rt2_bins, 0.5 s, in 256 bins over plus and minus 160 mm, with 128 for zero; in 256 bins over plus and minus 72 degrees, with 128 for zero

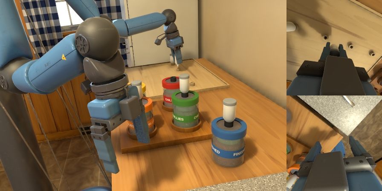R 371 -430 125, 11 -9 -99, -60 -80 0, 94. L 606 367 77, 17 5 -98, 26 -96 0, 28. Base. Camera 416 -825 410, -1 92 -39, 99 -4 -10

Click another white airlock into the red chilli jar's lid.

0 128 128 128 128 128 128 0 110 41 152 128 129 106 205 128 128 128
